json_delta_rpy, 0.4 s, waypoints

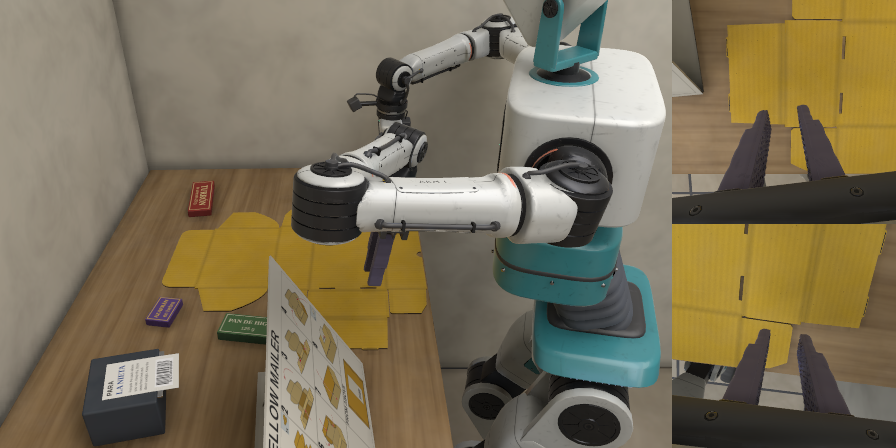R 414 -283 87, 6 1 -100, 28 -96 0, 30. L 342 100 111, 18 5 -98, 42 -91 3, 30. Base. Camera 110 992 804, 27 -80 -54, -95 -30 -3

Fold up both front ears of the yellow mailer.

{"right": {"position": {"x": -11.4, "y": -34.9, "z": -54.4}, "rotation": {"roll": -1.6, "pitch": 2.9, "yaw": 0.0}, "grip": 0.02}, "left": {"position": {"x": -55.3, "y": -9.7, "z": -73.8}, "rotation": {"roll": -1.6, "pitch": 10.3, "yaw": -8.4}, "grip": 0.03}, "base": {"forward": -0.2, "left": 0.0, "turn_left": 0.0}}
